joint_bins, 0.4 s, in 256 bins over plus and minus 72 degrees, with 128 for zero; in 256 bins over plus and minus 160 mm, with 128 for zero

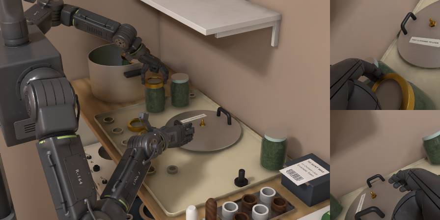R joints -7 38 -23 132 13 -33 97, 441 -84 124, 32 88 -34, 94 -34 -1, 81, tips 13 -20 98, 17 98 99, 3 99 100, -11 99 97, -24 96 79. L joints 98 61 -112 110 63 -45 41, 536 235 128, -1 4 -100, -94 35 2, 68, tips 13 -2 105, 20 -82 105, 5 -82 105, -8 -34 48, -18 -34 44. Torso joints 794. Base. Camera -91 -1122 832, 39 78 -49, 89 -46 -3

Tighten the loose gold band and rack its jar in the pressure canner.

128 128 128 128 128 128 128 254 128 128 128 128 128 128 128 128 128 128 128 128 128 128 128 119 125 140 106 192 123 21 167 128 128 128 128 128 128 128 128 128 128 128 128 128 128 128 128 128 128 128
